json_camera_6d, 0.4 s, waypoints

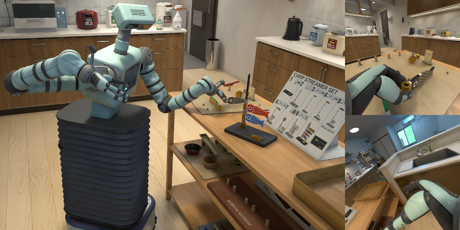R -163 -85 1188, 84 26 48, 28 57 -78, 81, tips 13 -10 103, 18 89 104, 3 90 105. L 294 -83 1972, 68 67 31, 3 39 -92, 12, tips 13 -27 104, 20 -51 105, 4 -52 105. Base. Camera 732, 3 -92 -39
{"right": {"position": [-0.163, -0.085, 1.188], "rotation": [0.472, -0.784, -0.404, 0.276, 0.567, -0.776], "gripper": 0.081, "thumb": [0.013, -0.010, 0.103], "index": [0.018, 0.089, 0.104], "middle": [0.003, 0.090, 0.105]}, "left": {"position": [0.294, -0.083, 1.972], "rotation": [0.735, -0.635, -0.239, 0.035, 0.387, -0.921], "gripper": 0.012, "thumb": [0.013, -0.027, 0.104], "index": [0.020, -0.051, 0.105], "middle": [0.004, -0.052, 0.105]}, "base": [0.000, 0.000, 0.000]}

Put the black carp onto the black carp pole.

{"right": {"position": [-0.163, -0.085, 1.189], "rotation": [0.471, -0.784, -0.404, 0.276, 0.566, -0.777], "gripper": 0.081, "thumb": [0.013, -0.010, 0.103], "index": [0.018, 0.089, 0.104], "middle": [0.003, 0.090, 0.105]}, "left": {"position": [0.295, -0.109, 1.961], "rotation": [0.734, -0.635, -0.239, 0.036, 0.388, -0.921], "gripper": 0.000, "thumb": [0.015, -0.048, 0.096], "index": [0.019, -0.041, 0.101], "middle": [0.004, -0.041, 0.100]}, "base": [0.000, 0.000, 0.000]}
